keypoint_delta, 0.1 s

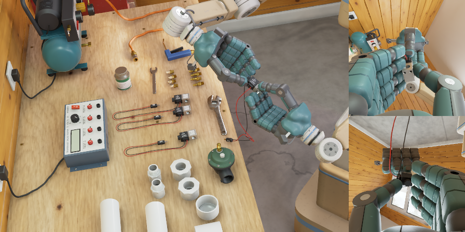R 87 1149 1370, 72 51 -46, 45 16 88, 18, tips 0 -24 180, 43 20 184, 14 20 184, -14 20 184, -43 20 184. L 136 1188 1322, -69 -43 58, 48 -87 -7, 12, tips 0 25 180, 43 -14 183, 14 -14 183, -14 -14 183, -43 -14 183. Camera 2359, -8 69 72, 99 11 0

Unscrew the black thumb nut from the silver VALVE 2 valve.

R502500499497500496501502504t500500500i500500499m500500499r500500499l500500499 L500500500494510501506489499t500478492i500510496m500512495r500515493l500510496
